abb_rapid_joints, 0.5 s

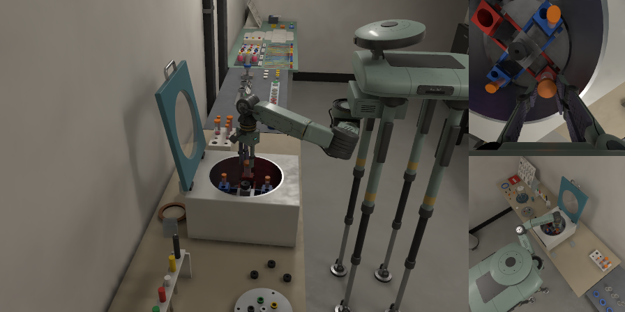R joints -85 106 75 107 70 100 -71, 623 215 208, 0 -1 -100, 71 -70 0, 32. Torso joints 597. Base. Camera 501 1542 1036, 11 -85 -52, -99 -13 0
MoveAbsJ [-84.8,105.9,74.8,106.6,69.7,99.5,-70.9], vmax, fine, tool0;
g_MoveTo 32.1;
Set_torso [597.3];
Set_base [0.0,0.0,0.0];

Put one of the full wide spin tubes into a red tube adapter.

MoveAbsJ [-85.0,104.5,76.6,108.1,71.4,97.8,-71.3], vmax, fine, tool0;
g_MoveTo 20.1;
Set_base [-0.1,0.2,0.0];
